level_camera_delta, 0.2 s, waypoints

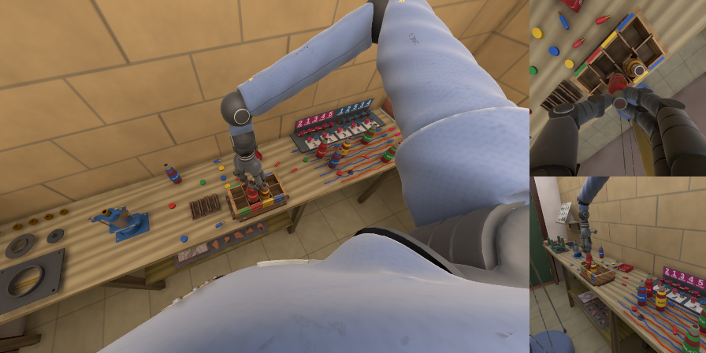R -61 684 409, 2 100 -1, 91 -3 -40, 14, tips 0 -19 176, 15 18 177, -15 17 178. Base. Head -15 57. Camera 1726, 0 84 54, 100 0 0

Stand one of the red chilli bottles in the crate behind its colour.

R500523500500500500486t500516493i500488495m500487495
